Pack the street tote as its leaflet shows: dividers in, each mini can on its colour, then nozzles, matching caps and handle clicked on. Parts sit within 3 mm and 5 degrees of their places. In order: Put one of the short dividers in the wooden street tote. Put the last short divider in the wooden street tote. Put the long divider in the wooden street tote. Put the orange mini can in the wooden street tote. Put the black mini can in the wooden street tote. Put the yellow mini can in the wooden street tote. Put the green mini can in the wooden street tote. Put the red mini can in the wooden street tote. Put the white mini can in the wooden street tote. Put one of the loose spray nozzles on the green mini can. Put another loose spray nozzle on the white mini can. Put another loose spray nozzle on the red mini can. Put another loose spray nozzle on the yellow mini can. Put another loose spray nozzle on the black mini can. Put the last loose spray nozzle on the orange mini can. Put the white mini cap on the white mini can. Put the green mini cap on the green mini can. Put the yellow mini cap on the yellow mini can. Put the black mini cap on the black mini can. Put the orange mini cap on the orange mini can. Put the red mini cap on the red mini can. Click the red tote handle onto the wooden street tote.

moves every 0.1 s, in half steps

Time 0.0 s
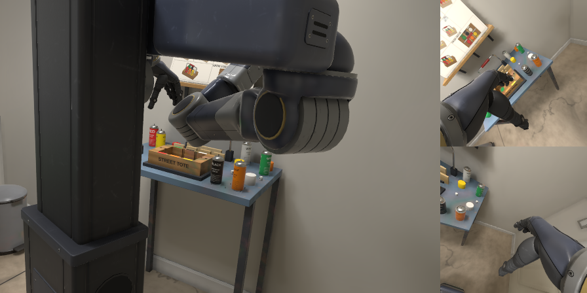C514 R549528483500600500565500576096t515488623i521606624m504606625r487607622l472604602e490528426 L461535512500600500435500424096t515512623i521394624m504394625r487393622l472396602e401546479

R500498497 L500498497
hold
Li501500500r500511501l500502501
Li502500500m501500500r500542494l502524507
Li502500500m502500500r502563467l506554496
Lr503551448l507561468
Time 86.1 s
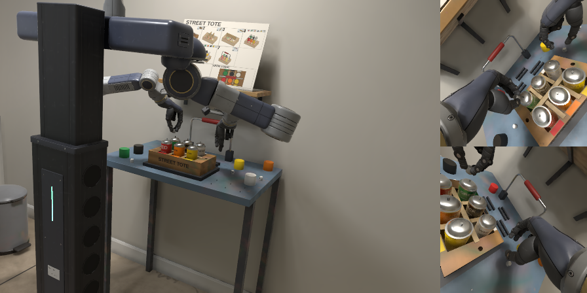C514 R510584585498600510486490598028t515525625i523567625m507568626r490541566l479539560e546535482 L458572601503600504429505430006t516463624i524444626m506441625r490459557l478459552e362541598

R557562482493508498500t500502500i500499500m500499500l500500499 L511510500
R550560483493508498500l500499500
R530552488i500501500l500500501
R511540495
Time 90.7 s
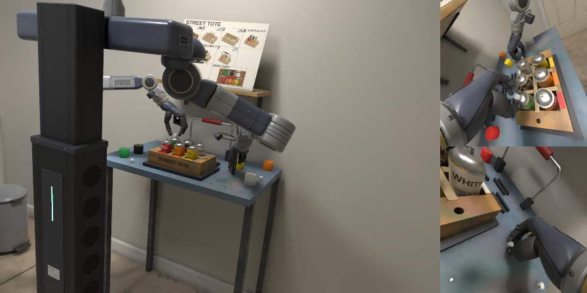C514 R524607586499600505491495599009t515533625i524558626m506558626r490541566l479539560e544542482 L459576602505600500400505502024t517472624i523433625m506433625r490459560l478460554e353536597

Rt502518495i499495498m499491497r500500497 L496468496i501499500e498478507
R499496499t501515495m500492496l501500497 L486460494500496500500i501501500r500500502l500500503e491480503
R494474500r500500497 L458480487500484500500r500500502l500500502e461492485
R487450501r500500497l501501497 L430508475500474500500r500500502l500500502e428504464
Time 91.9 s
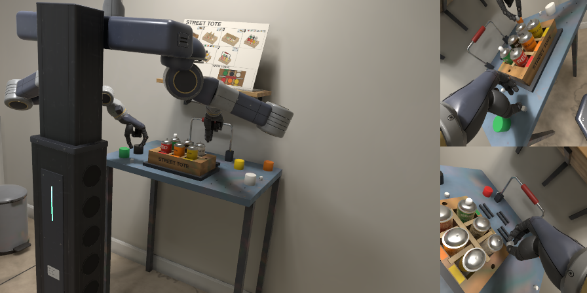C514 R493574588500600506506494600006t516536625i524558625m506557626r490541557l478541552e545535499 L419593586505600503415506447025t516473624i524434625m506433625r490460566l478461559e318547557

R446474501500506500500l500501499 L462550480500482500500e478500438
R469508502500504500500t500515495i498493497m500491495r500501499 L482540490499492501500e488486487
R489516500499502501500t500513496i498494498m500492497r500501499 L493524496e496490504
Rt500512496 Le500498503
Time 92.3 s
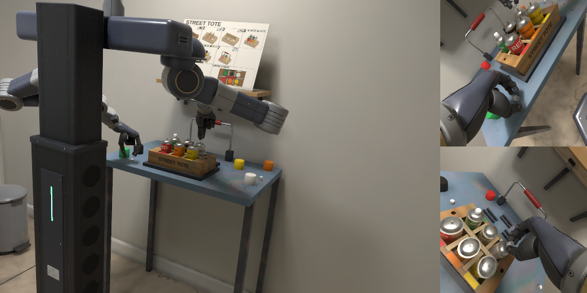C514 R487574589501600505509495599007t515535625i523558625m506557626r490543556l478542551e543535507 L415600584504600502418505442025t516473624i524434625m506433625r490460566l478461559e315546549

Ri499495498m499493497
hold
hold
hold
hold
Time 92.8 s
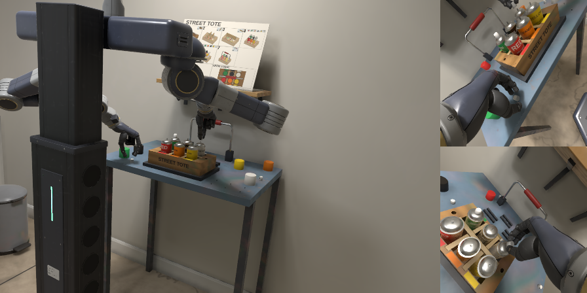C514 R487574588500600505509495600007t515536625i523558625m506557626r490543556l478542551e543535507 L415600584504600503418505442025t516473624i524434625m506433625r490460566l478461559e315546549

hold
hold
R500500497
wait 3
R500500497t500517494i499492497m500491495
R500504494t500518493m500490495
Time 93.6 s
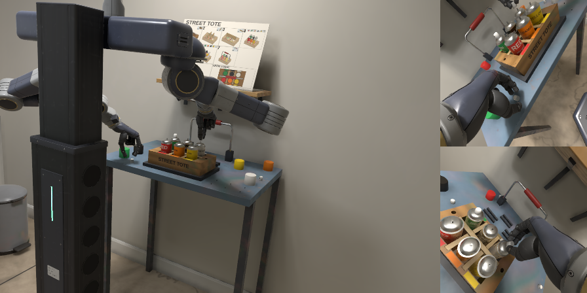C514 R487574588500600505509495600006t515536624i524557625m506557626r490543556l478542551e543535507 L415600584504600503418505442025t516473624i524434625m506433625r490460566l478461559e315546549

R500514494500492500500t500519493
R500524497500484500500
R500522497501474499500
R500518494500466500500t500519493m499489495
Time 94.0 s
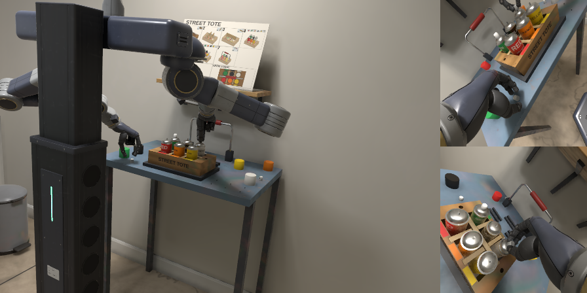C514 R487577588500600506494494600006t515536624i524556624m506557626r490543556l478542551e544536503 L415600584504600503418505442025t516473624i524434625m506433625r490460566l478461559e315546549

R502518496499462501500t501522491i498492497m499488494e511482476
R500518497499460501500t501524490i497490496m500487493
R500516497500460500500t502525489m500486493 L500500500
R502514496499462499500t501525490
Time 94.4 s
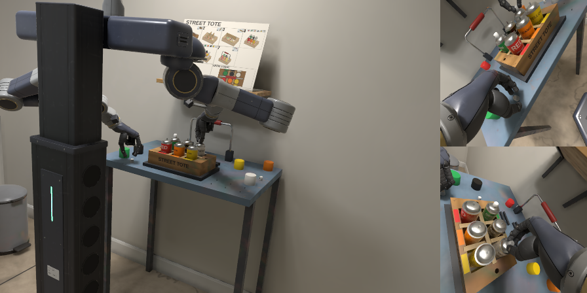C514 R488578588498600506465494593005t517537624i524558625m506556625r490543556l478542551e546532499 L415600584504600503418505442025t516473624i524434625m506433625r490460566l478461559e315546549

R500516494497462500500i498488496m499487494
R500518497497460500500
R500518497497460500500t501525489i498488496
R500518494497462500500
